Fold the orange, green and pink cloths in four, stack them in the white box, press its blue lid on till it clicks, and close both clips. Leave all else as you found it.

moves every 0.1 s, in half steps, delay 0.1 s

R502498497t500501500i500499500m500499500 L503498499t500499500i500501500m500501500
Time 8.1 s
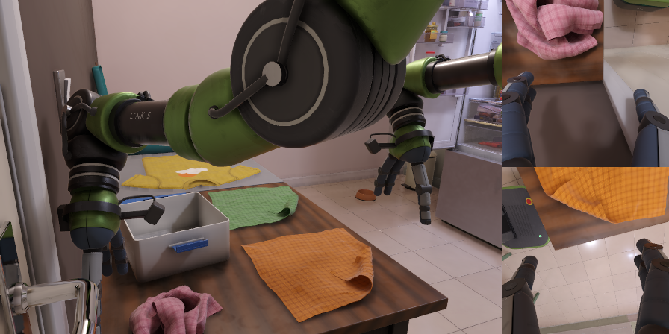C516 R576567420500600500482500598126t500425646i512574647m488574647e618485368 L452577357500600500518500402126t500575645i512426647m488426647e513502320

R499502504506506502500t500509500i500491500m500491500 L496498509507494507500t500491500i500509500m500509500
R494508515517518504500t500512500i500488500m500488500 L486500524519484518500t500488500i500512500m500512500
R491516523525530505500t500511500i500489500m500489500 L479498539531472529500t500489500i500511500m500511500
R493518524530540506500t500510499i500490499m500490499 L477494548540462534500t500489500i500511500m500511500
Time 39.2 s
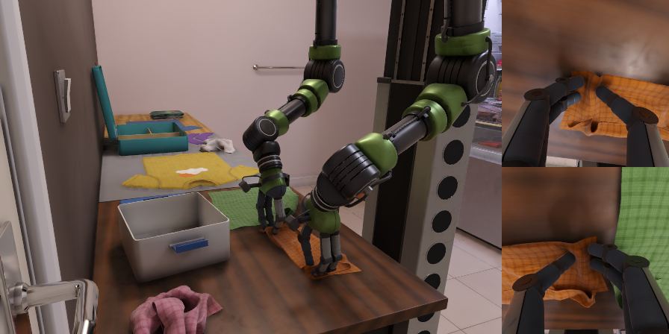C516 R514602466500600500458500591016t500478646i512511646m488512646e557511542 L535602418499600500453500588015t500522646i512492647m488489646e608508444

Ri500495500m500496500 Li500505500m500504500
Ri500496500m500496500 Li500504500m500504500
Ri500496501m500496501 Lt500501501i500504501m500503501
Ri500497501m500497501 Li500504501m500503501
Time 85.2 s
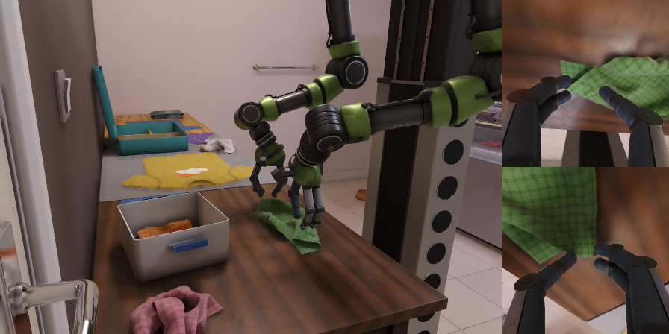C516 R514599512498600501402498521022t500480646i512519647m488519647e573509542 L531589446500600501465499594036t500527646i512474647m488474647e619506429

R500536500 L497500479
L499500487
R502508501
hold
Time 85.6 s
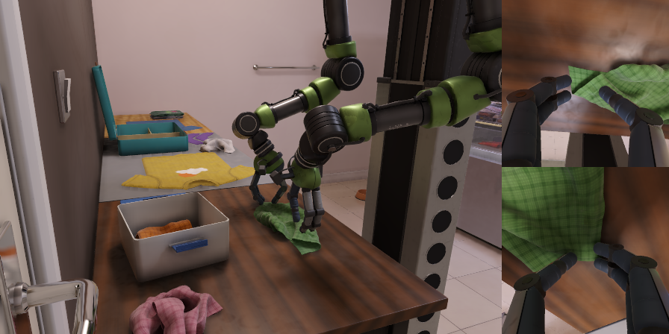C516 R514602512500600500402500520021t500480645i512519646m488519647e571510541 L531589444500600500465500594036t500527646i512474647m488474647e619506430

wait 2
Rm500501500
Rt500499500
L497498501
hold
Ri500500501
Rt500499501
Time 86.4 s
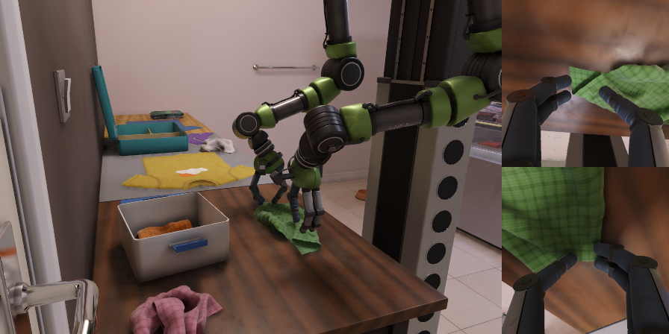C516 R514602512500600500402500520022t500480645i512519646m488519646e571510541 L530589443500600500465500594036t500527646i512474647m488474647e618506430

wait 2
Rt500504500i500495500m500496500
hold
Rt500505500m500496500
Rt500504500i500496500m500496500
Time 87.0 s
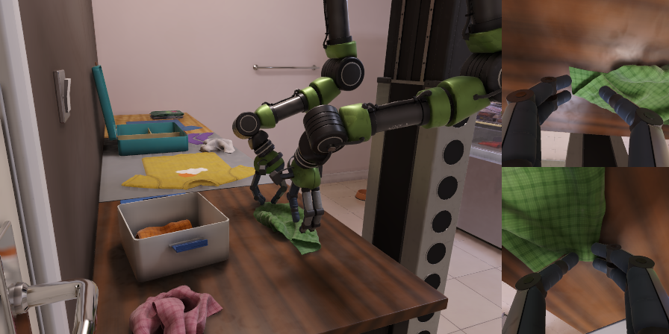C516 R514602512500600500402500520015t500483645i512515646m488516646e571510541 L530589443500600500465500594036t500527646i512474647m488474647e618506430

Rt500504500m500496500
Rt500504500i500497500m500496500
Ri500497501m500496501
Rt500504501i500497501m500496501
Ri500496500m500495500
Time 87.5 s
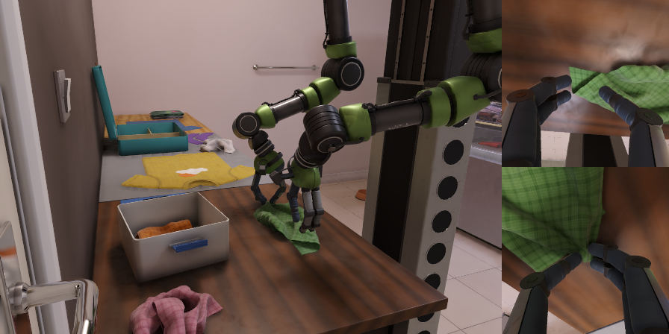C516 R514602512500600500402500520007t500488645i512512646m488512647e571510541 L530589443500600500465500594036t500527646i512474647m488474647e618506430

Rt500504500i500496500m500494500
R502508501t500500499i500495500m500494500
Rt500499500m500494500
Ri500495500m500499499
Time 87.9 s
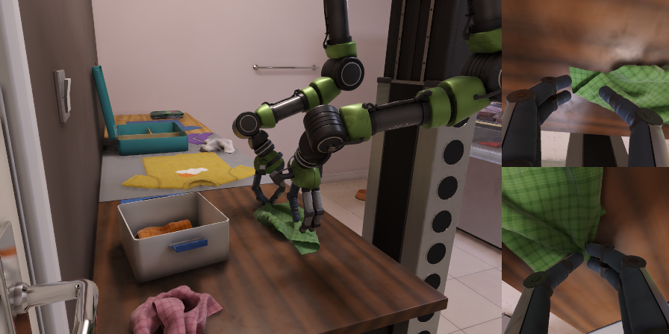C516 R514602512500600500402500520002t500489646i512509647m488509647e571510541 L530589443500600500465500594036t500527646i512474647m488474647e618506430

Ri500495500
Ri500495500
Rt500506498i500496498m500494498
Rt500516492i500489494m500486494
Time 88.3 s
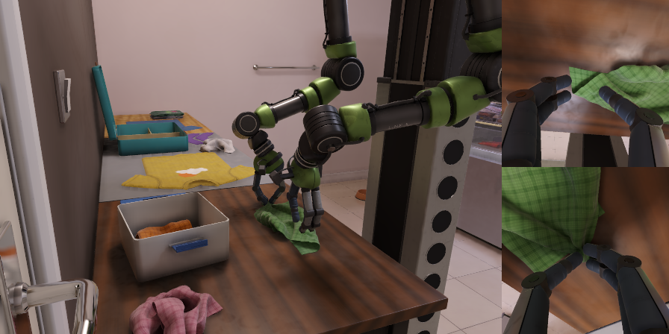C516 R514602512500600500402500520001t500488645i512505647m488507646e571510541 L530589443500600500465500594036t500527646i512474647m488474647e618506430

Rt500525485i500481489m500479489
R504496498500502500500t500527484i500479488m500479489
R508474496500508500500t500525485
R520450489500518500500i500480489m500484491
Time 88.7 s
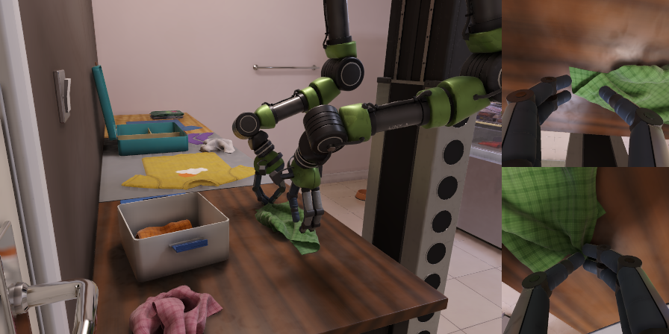C516 R515602512500600500402500520000t500494643i512505646m488498643e571510541 L530589443500600500465500594036t500527646i512474647m488474647e618506430

R535426485500528500500
R555422479500536500500
R575430478500540500500
R588456477498542499500
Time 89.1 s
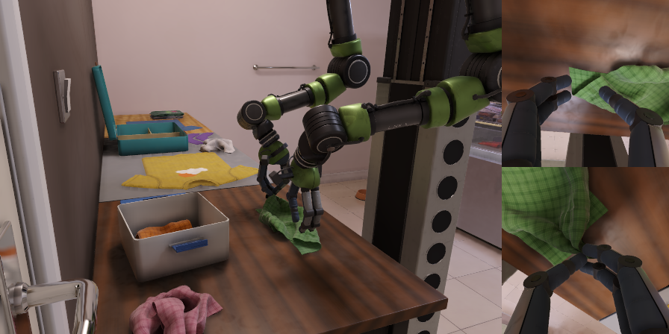C516 R520592509500600500406500535000t500494642i512505646m488498643e581506547 L530589443500600500465500594036t500527646i512474647m488474647e618506430

R594488479498542499500
R590518481498540499500
R584540482498536499500
R572548486498532499500
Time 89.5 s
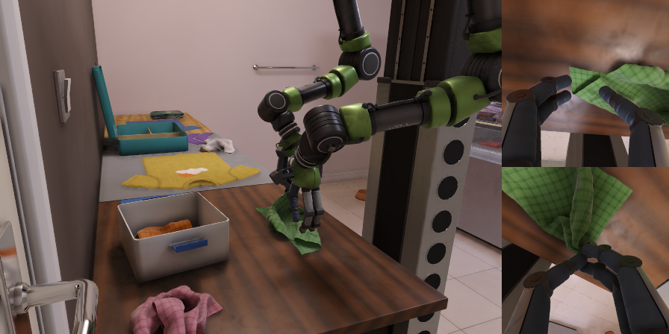C516 R535590506500600500417500556000t500494642i512505646m488498643e588501559 L530589444500600500465500594036t500527646i512474647m488474647e618506430

R560548490498526499500 L500500500
R543536493500518500500
R526522498500510500500
hold
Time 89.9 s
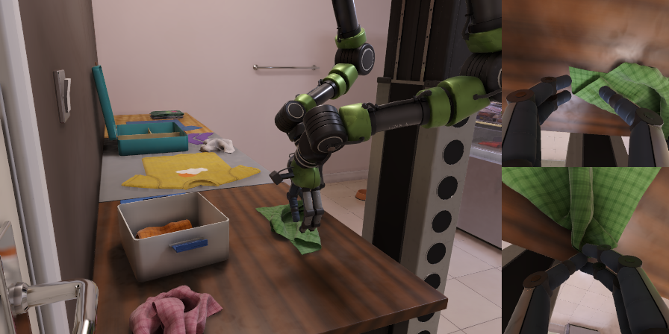C516 R544597504500600501425500567000t500494642i512505646m488498643e585499568 L530589444500600500465500594036t500527646i512474647m488474647e618506430

R503502499
hold
hold
hold
Rt500521488i500480489m500488493
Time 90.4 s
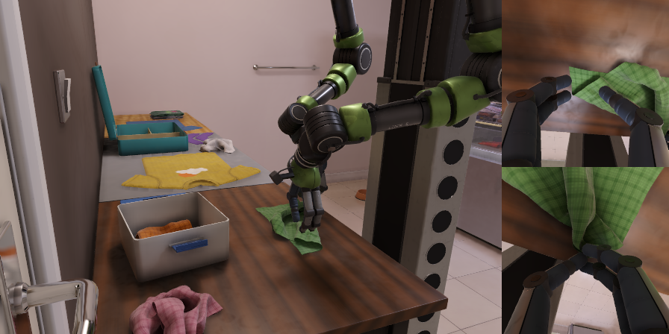C516 R545597504500600500426500567000t500494642i512505646m488498643e585499568 L530589444500600500465500594036t500527646i512474647m488474647e618506430

R501498498t500511493i500490494m500498497
R501496498t500491501i500510500m500517503
R501494498t500476503i500523501m500528504
R500494500t500473504i500527502
R500488500t500481502i500519501m500520501
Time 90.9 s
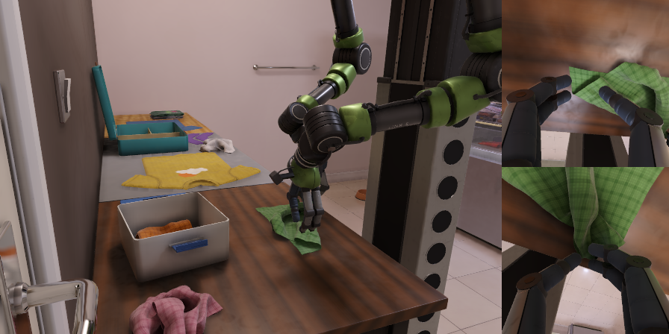C516 R545597504500600500426500567029t500475645i512522647m488520647e585498569 L530589444500600500465500594036t500527646i512474647m488474647e618506430

R500470500t500493500
R494450498500502500500i500502500m500506500
R470440491500512500500
R438442485500524500500
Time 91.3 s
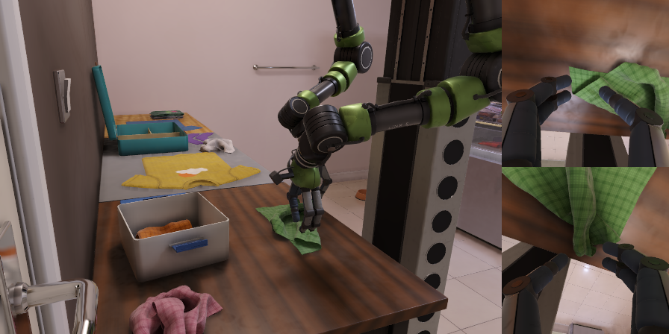C516 R544590503500600500427500569045t500468645i512531647m488530647e587497569 L530589444500600500465500594036t500527646i512474647m488474647e618506430

R405462476500538500500
R382482471500546500500
R372496468500550500500
R370502470500550500500
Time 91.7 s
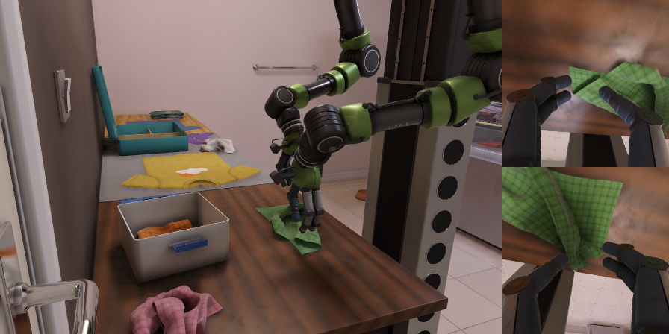C516 R527586499501600500445500583045t500468645i512531647m488530647e587502556 L530589443500600500465500594036t500527646i512474647m488474647e618506430

R391502475500542500500
R416502482500532500500
R450500488502520501500
hold
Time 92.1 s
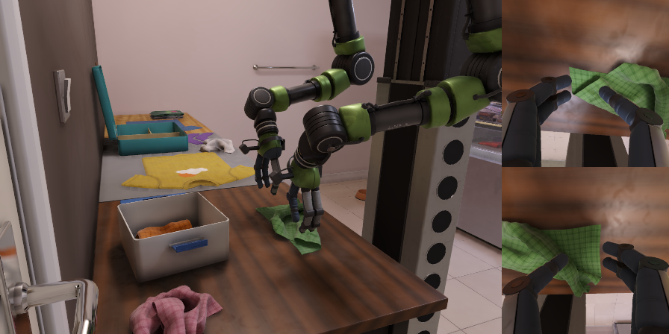C516 R512586496501600500463500593045t500468645i512531647m488530647e579506548 L530589443500600500465500594036t500527646i512474647m488474647e618506430

hold
R500500500
hold
hold
R502524501i500499500m500499500 L502520497500494500500t500495500i500505500m500506500
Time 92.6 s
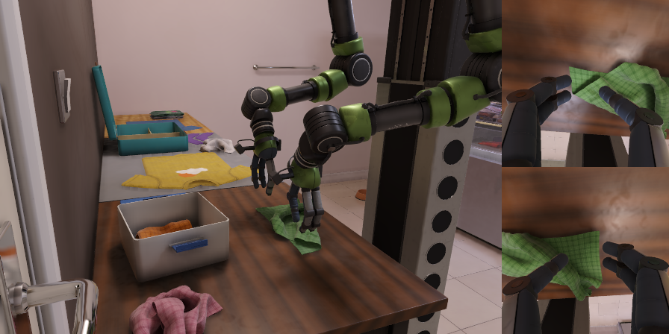C516 R511586495500600500464500593045t500468645i512531647m488530647e579507548 L530589443500600500465500594036t500527646i512474647m488474647e618506430

R502548501t500508499i500493499m500493499 L503540492500488500500
R501572498t500503501i500496500m500497500 L503560492500486500500t500499500i500501500m500501500
R501582498t500507499i500494499m500494499 L503568492500488500500t500494498i500505498m500505498
R501574498t500516495i500487496m500487496 L501564496500492500500t500499500i500501500m500501500
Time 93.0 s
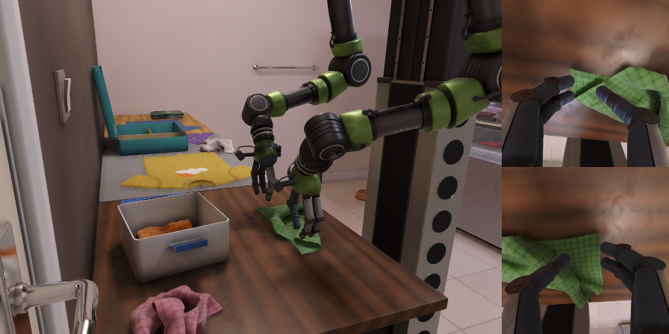C516 R511594495501600501464500593037t500473645i512526646m488527646e576508547 L531595443500600500459500591028t500523646i512477647m488478647e617507431

R500558500t500500501i500500501m500500501 L501550498t500495499i500504499m500504499
R500536500i500504501m500503501 L501532498t500493498i500506499m500506499
Rt500491503 Lt500501500i500500501m500499500
Li500498501
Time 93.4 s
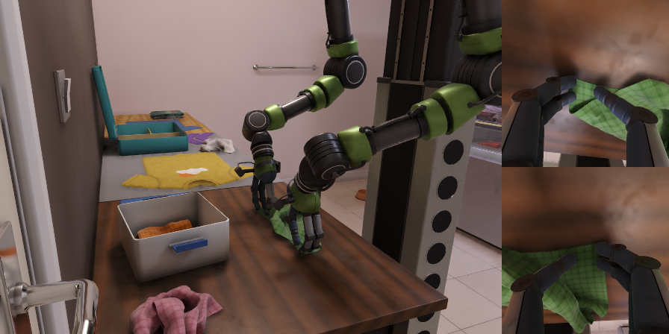C516 R511602495501600500464500593029t500477645i512523646m488523646e573508545 L530603442500600500457500590017t500517644i512482645m488483645e614507431

Rt500494501m500504501 Lt500505502m500495502
R502506501500500500500i500504501 Li500496502m500495502
Rt500493501m500505501 Lt500503501i500495502m500495502
Rt500492501i500505501 Lm500495502
Rt500502501i500497501m500498501 Lt500497501i500503501m500502501
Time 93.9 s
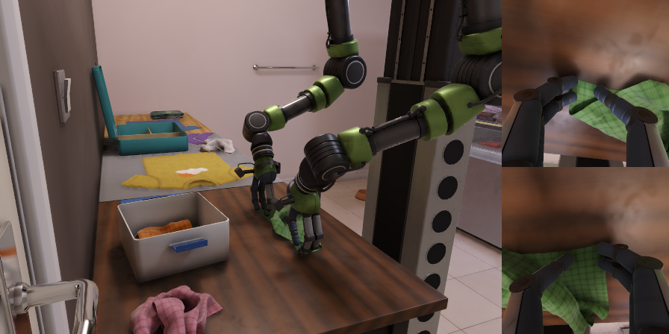C516 R511603495500600500464500593031t500475645i512524646m488523646e574508545 L530603442500600500457500590021t500520645i512482646m488482646e614507431

Rm500497501 Lm500503501
Li500504501
Rt500504500i500496500m500496500 Lt500494500i500505500m500504500
Rt500505500i500495500m500496500 Li500505500m500505500
Rm500496500 Lt500494499i500505500
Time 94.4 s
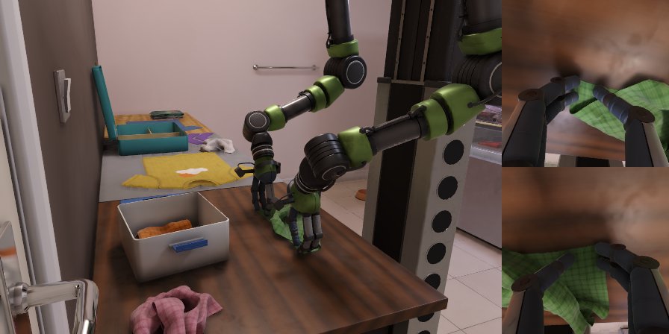C516 R511602495500600500464500593025t500478645i512520646m488520646e574508545 L530602442500600500457500590014t500517646i512486647m488485646e614507431

Rt500499500i500496500m500496500 Lt500493499i500505500m500504500
Rt500499500i500496500m500496500 Li500505500m500504500
Ri500496500m500496500 Li500505500m500504500
Ri500496500 Lt500493499i500505500m500504500
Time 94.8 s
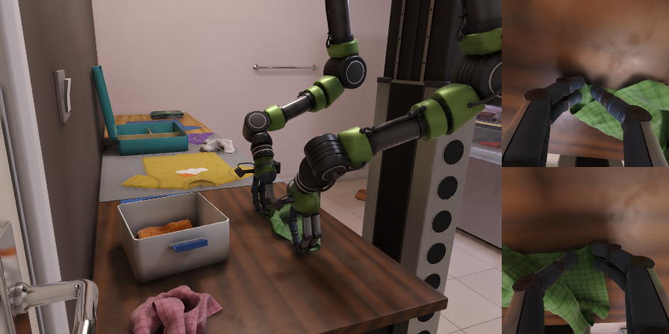C516 R511602495500600500464500593019t500479645i512515646m488516646e574509545 L530602442499600500457499590006t500515646i512492647m488490646e614507431

Ri500496501m500497501 Li500505500m500504500
Ri500496501m500497501 Lt500496499i500505500m500504500
Ri500496500m500496500 Lt500498499i500504500m500504500
Ri500495500m500496500 Lm500505500
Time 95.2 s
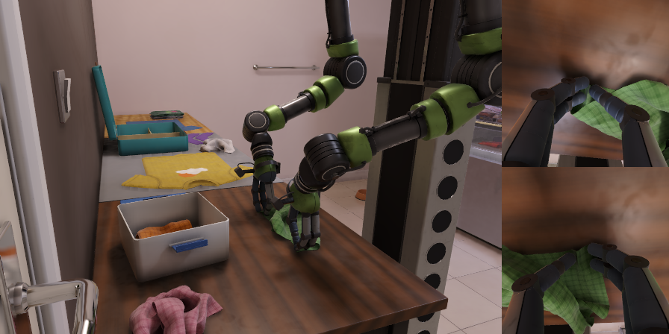C516 R511602495500600500464500593016t500478645i512510646m488512646e574508545 L530602443499600501457499590001t500514646i512497647m488495646e614507431

Ri500495500m500496500
Rm500496500 Lt500487495i500508496m500506497
Rt500499500i500496500m500496500 Lt500476488i500516491m500513492
Ri500496500m500496500 Lt500469482i500522487m500518488
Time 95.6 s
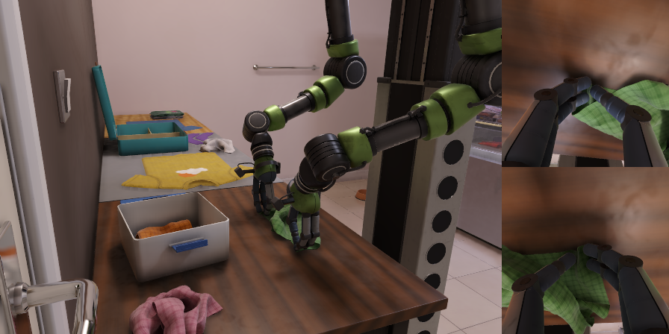C516 R511602495500600500464500593011t500479645i512505646m488507646e574509545 L530602442499600500457499590000t500515646i512499647m488499646e615507431

Ri500496501 L504506498i500521487
Rt500499501m500497501 Lm500515491
Rm500497501 Lt500471484
Rm500501500 Li500520488
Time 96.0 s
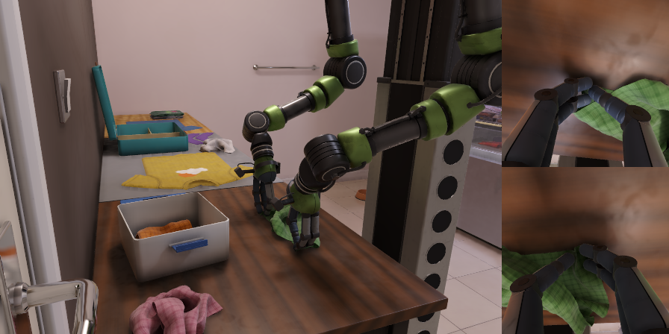C516 R511602495500600499464501593008t500476645i512500646m488503646e574508545 L530603442499600500457500590000t500512645i512500645m488502644e614507431

Rt500512496i500492496m500493496
Rt500523491i500484491m500486492
Rt500530486i500480487m500481489
Ri500484490
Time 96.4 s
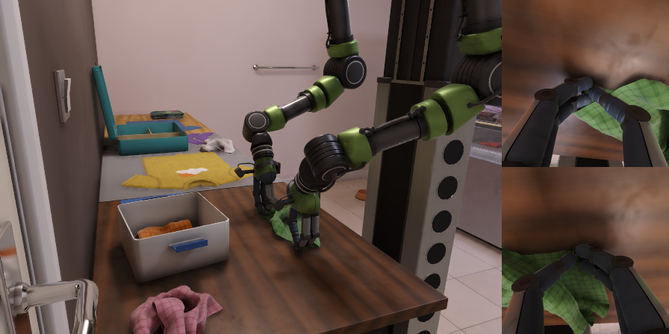C516 R511603495500600499464501593000t500483643i512494643m488496643e573509545 L530603442500600500457500590000t500512645i512500645m488502644e614507431

R501492498 L502494501
R502474489501500498500t500522489 L494476508499502497500
R495444482504500493500 L484446506503504492500
R483412479506502487500 L471414500505508486500
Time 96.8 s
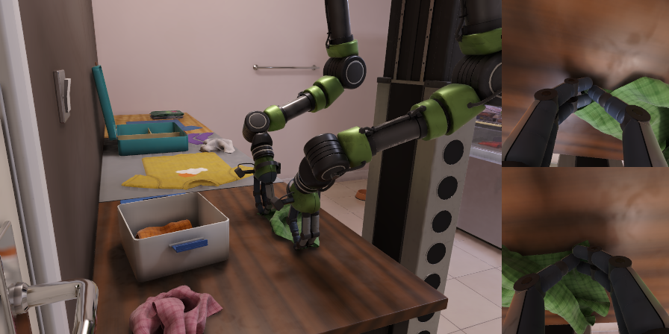C516 R511601494501600500464500593000t500484643i512493643m488494642e573509546 L530601443500600500457500590000t500512645i512500645m488502644e615507430

R470388480507502483500 L462390489507510483500
R463376480506504480500 L455376481508512481500
R457370481505506482500 L454370479508510481500
R455368481504508483500 L452368477508506484500
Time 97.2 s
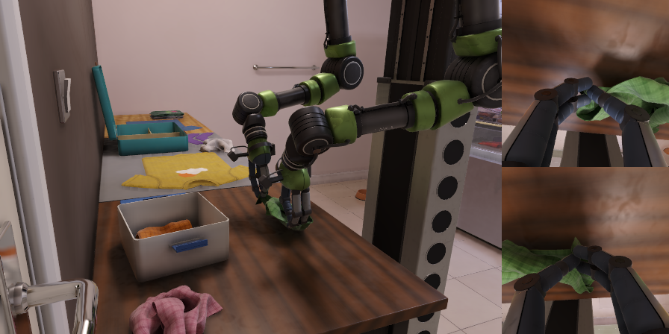C516 R506583490510599503466501594000t500485642i512494643m488494642e569510543 L524584442509600504462500593000t500511644i512500645m488502644e608509432

R455368481502508487500 L452368477506502487500
R454368483500510493500 L452368477506496492500
R454368483498512496500 L453368480505492496500
R451368484497514498500 L452368482506490499500
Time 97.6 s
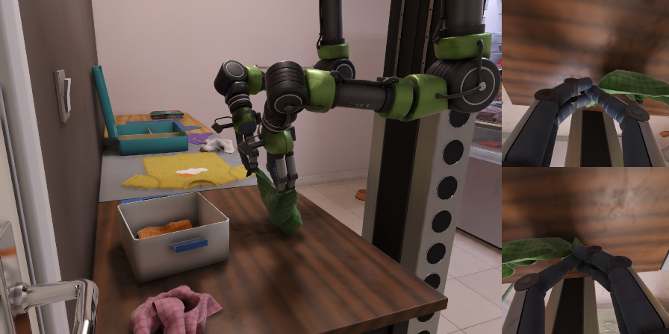C516 R499562487516599503471502596000t500485642i512494643m488494642e562511539 L516562438515599508463498593000t500511644i512500645m488502644e598511431

R451370484496514499500 L452370482504490501500
R452376485496512499500 L454376483504490501500
R459392486496512499500 L460390485503490499500
R469414489 L469412489503492499500
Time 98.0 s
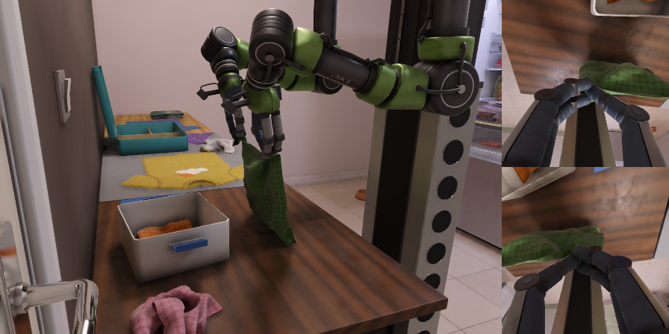C516 R491541484517599499478505597000t500485642i512494643m488494642e552512535 L508541435514598511457496590000t500511644i512500646m488502644e587512429

R481440492497506501500 L480440491
R492466497 L491468496
R498484499500502500500 L498486499
hold
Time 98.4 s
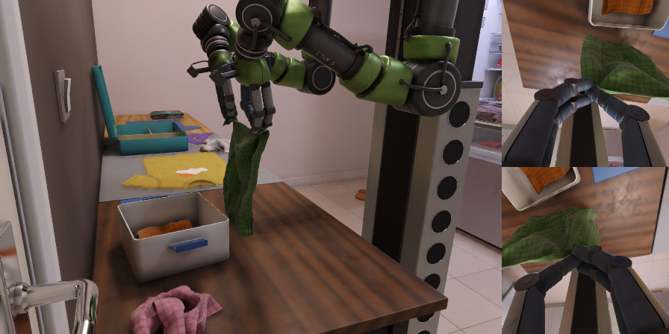C516 R487532483517599497481506598000t500485642i512494643m488494642e548512533 L504532434514598513455495589000t500511644i512500646m488502644e582512428

hold
R502500501
hold
hold
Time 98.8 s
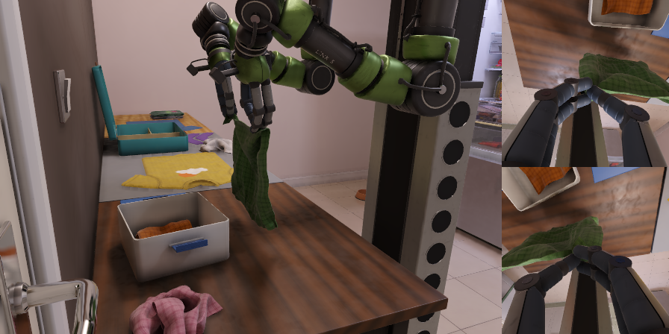C516 R487532483517599498481506598000t500485642i512494643m488494642e547512533 L504532434514598513455495589000t500511644i512500646m488502644e581512428

R503500502
hold
L504500501
hold
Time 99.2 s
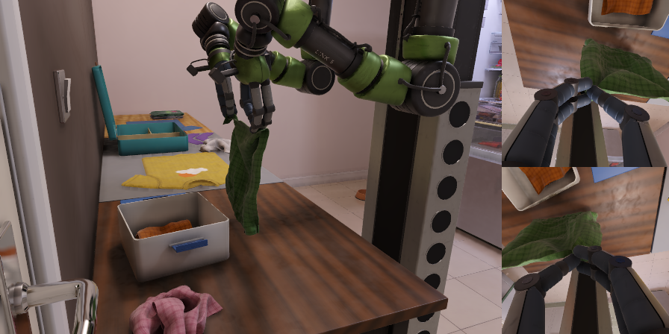C516 R487532483517599498481506598000t500485642i512494643m488494642e547512533 L504532434514598513455495589000t500511644i512500646m488502644e582512428

hold
hold
L502498501
hold
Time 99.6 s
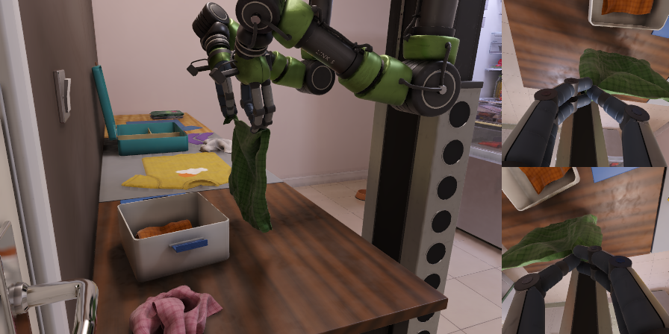C516 R487532483517599498481506598000t500485642i512494643m488494642e547512533 L504532434514598513455495589000t500511644i512500646m488502644e582512428

hold
hold
hold
hold
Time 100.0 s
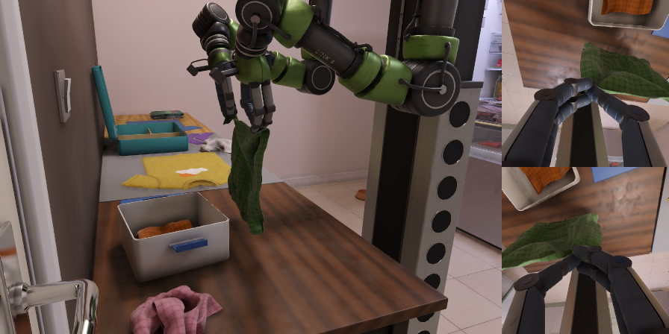C516 R487532483517599498481506598000t500485642i512494643m488494642e547512533 L504532434514598513455495589000t500511644i512500646m488502644e582512428

hold
hold
hold
hold
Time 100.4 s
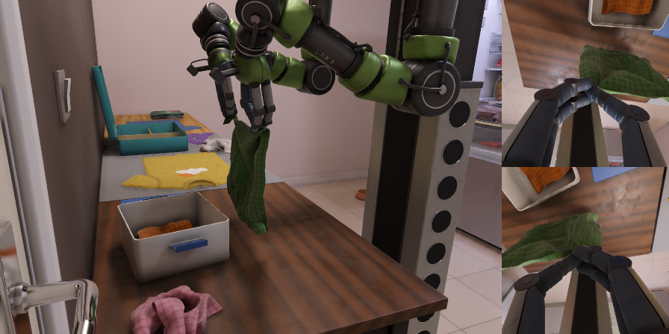C516 R487532483517599498481506598000t500485642i512494643m488494642e547512533 L504532434514598513455495589000t500511644i512500646m488502644e582512428

hold
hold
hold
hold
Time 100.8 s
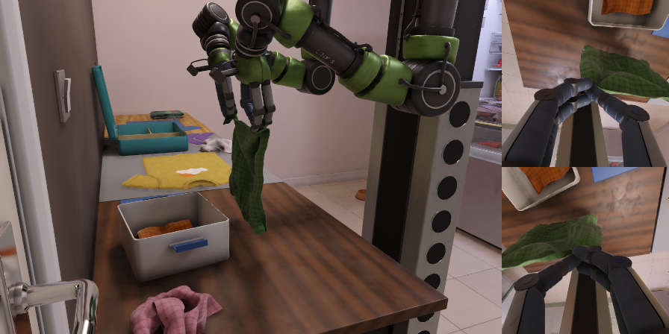C516 R487532483517599498481506598000t500485642i512494643m488494642e547512533 L504532434514598513455495589000t500511644i512500646m488502644e582512428

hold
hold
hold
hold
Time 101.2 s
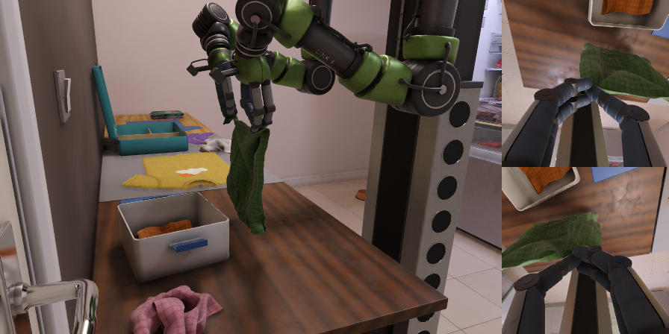C516 R487532483517599498481506598000t500485642i512494643m488494642e547512533 L504532434514598513455495589000t500511644i512500646m488502644e582512428

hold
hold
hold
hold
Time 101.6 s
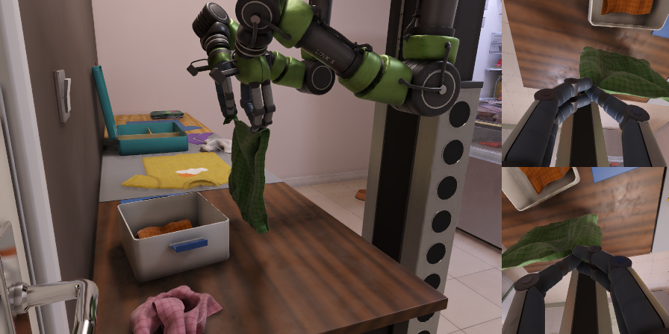C516 R487532483517599498481506598000t500485642i512494643m488494642e547512533 L504532434514598513455495589000t500511644i512500646m488502644e582512428

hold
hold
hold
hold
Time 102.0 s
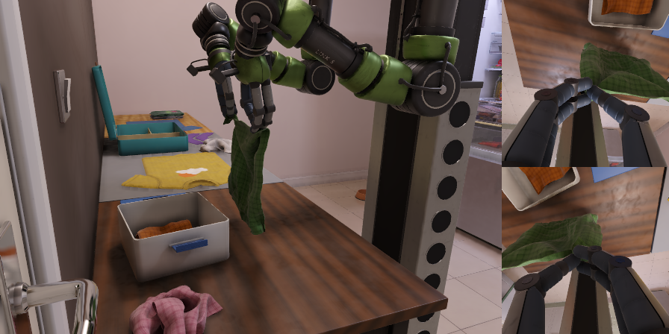C516 R487532483517599498481506598000t500485642i512494643m488494642e547512533 L504532434514598513455495589000t500511644i512500646m488502644e582512428

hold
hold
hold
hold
